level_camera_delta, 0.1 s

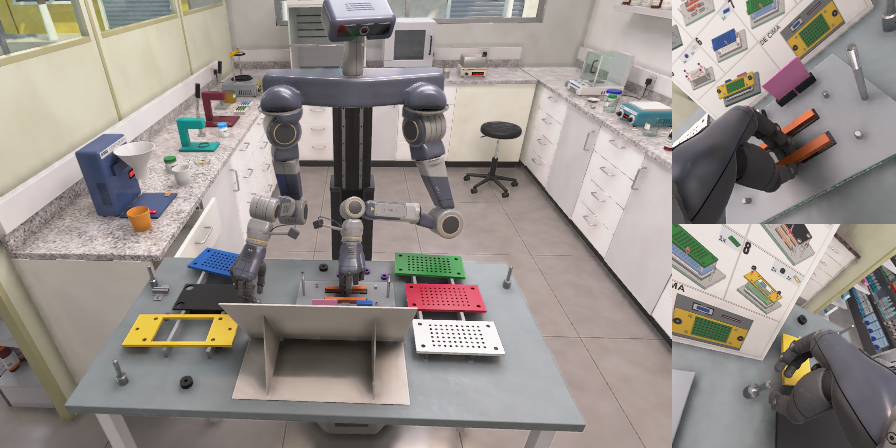R -232 754 865, 0 100 0, -41 0 -91, 25, tips 15 27 124, 24 67 125, 6 67 125, -10 41 66, -21 39 60. L 17 817 965, 0 100 0, 6 0 100, 8, tips 15 -33 125, 23 -56 126, 6 -56 125, -10 -43 56, -22 -42 51. Base. Camera 854, -1 52 85, 100 2 0

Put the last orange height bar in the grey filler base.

R505507500500511500501t500501500i500499500m500499500r500500500l500500500 L500500500500500500503t500502500i500497500m500497500r500501500l500500500
